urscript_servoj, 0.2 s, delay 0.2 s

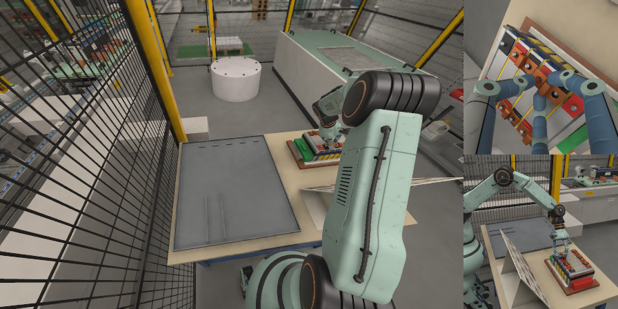R joints 25 41 84 -41 46 -89, 514 -376 141, -4 -54 -84, -5 84 -53, 20, tips 0 -16 145, 17 8 146, -17 8 146. Torso joints 319. Base. Camera 44 199 705, 63 -9 -77, -14 -99 0
servoj([0.4298, 0.7199, 1.4736, -0.7221, 0.8058, -1.5462])
rq_move(218)
set_thumb([0.000, -0.016, 0.145])
set_index([0.017, 0.008, 0.146])
set_middle([-0.017, 0.008, 0.146])
set_torso([0.319])
set_base([0.000, 0.000, 0.0000])

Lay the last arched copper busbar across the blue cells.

servoj([0.4286, 0.7330, 1.4834, -0.7395, 0.7832, -1.5225])
rq_move(246)
set_thumb([0.000, -0.017, 0.145])
set_index([0.013, 0.007, 0.144])
set_middle([-0.013, 0.007, 0.145])
